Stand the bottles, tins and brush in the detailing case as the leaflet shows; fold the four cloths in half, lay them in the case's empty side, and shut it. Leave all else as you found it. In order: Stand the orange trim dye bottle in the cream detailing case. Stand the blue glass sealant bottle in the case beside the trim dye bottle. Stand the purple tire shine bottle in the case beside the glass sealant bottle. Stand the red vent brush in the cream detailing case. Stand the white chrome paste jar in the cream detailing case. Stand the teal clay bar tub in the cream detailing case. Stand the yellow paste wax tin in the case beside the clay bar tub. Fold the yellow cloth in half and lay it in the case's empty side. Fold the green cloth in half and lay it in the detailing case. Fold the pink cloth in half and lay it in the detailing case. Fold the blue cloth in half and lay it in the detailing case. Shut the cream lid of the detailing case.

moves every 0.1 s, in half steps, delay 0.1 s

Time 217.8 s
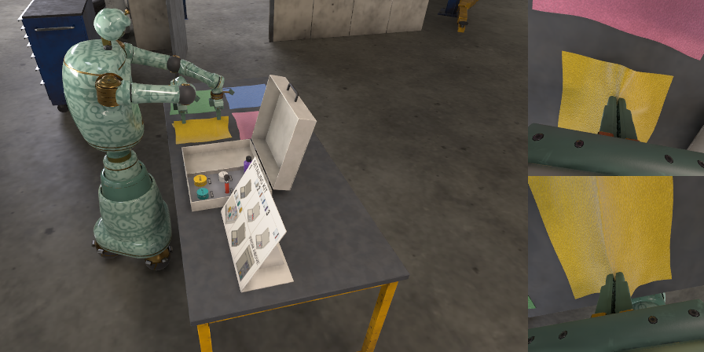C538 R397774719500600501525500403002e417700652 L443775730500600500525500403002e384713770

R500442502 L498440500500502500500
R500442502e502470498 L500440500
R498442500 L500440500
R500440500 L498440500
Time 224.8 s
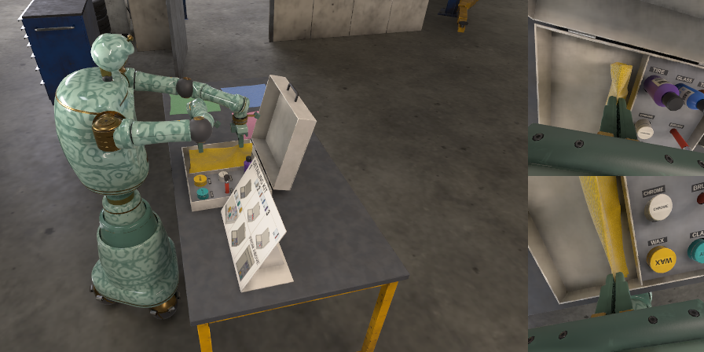C538 R433760627500600500525500403002e445689557 L478761638500600500524500403002e414703673

R490530539 L489530537
R490530539e491532537 L491530537
R489530537e489532535 L491530537
R489530537 L491530537
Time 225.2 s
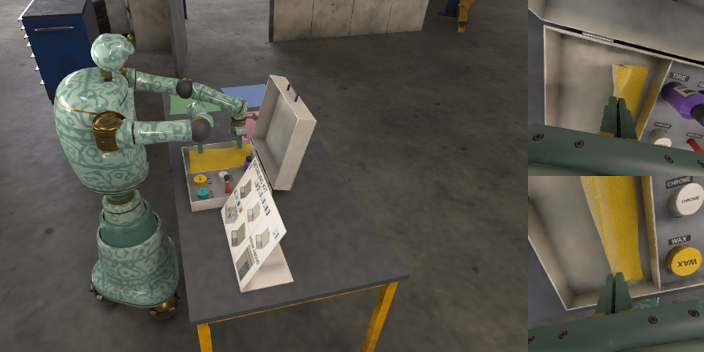C538 R430768636500600499524499403002e443696567 L475769647500600500524500403002e411708682

R489532537 L489532537
R489534537 L489532537
R491532537 L491532535
R491532537 L491532535
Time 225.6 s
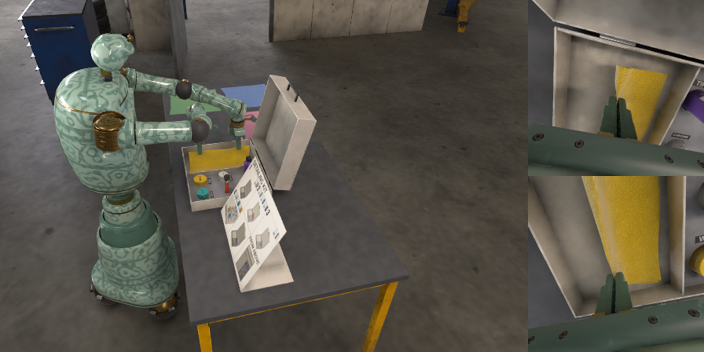C538 R428775644500600500524500403002e439701576 L473776655500600500524500403002e409712687

R491532535 L491532535
R489534537 L489532537
R489532537 L489532535
R490530533 L492530533
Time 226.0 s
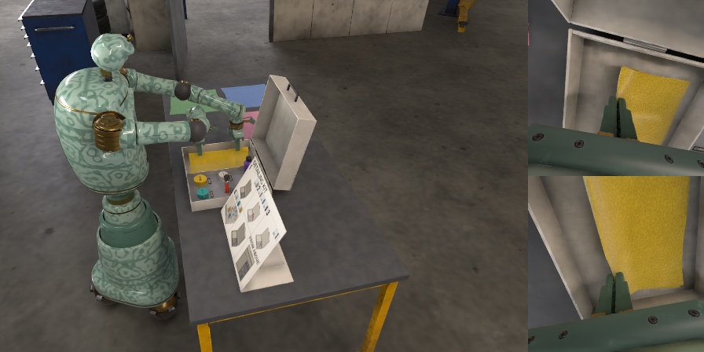C538 R426782651500600499524500403002e434706584 L471783663500600500524500403002e406716692

R493524527 L493524527
R496518520 L494518519
R498510512 L496510511
R497504506 L499504506
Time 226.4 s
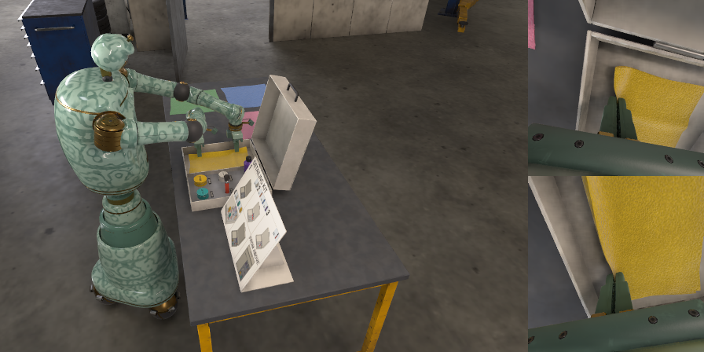C538 R425787656500600500524500403002e431709588 L470788668500600500524500403002e404718693

hold
hold
hold
R500500498500500500514 L498498500500500500514
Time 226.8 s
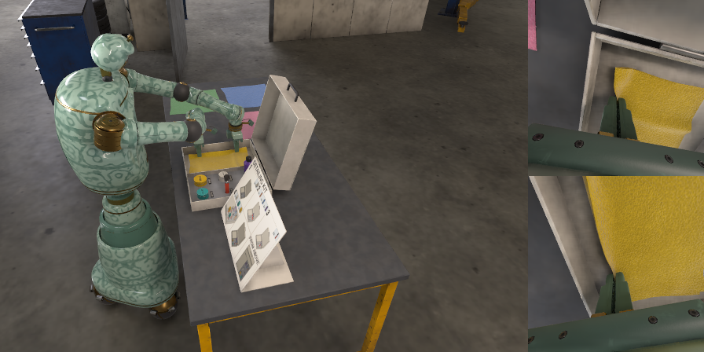C538 R425787657500600500525500403002e430709588 L470788668500600500524500403002e404718693

hold
hold
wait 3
R498492502 L500492500
R498482502 L500484500
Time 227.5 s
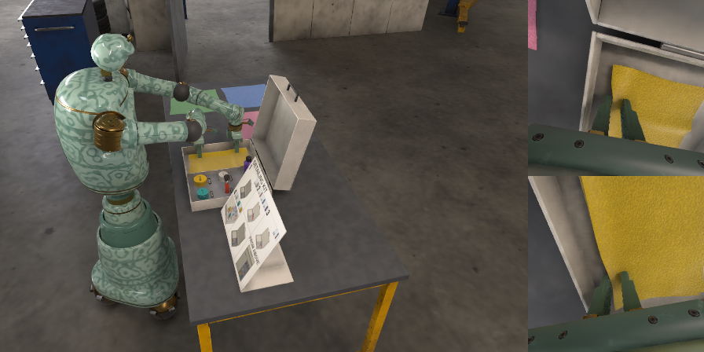C538 R425787657500600500525500403016e431709588 L470788668500600500524500403016e404718694

R498468502 L500468500
R496454499502500500510 L496452497500500500511
R493436493 L494434491
R489424482500500500520 L489422482500500500520
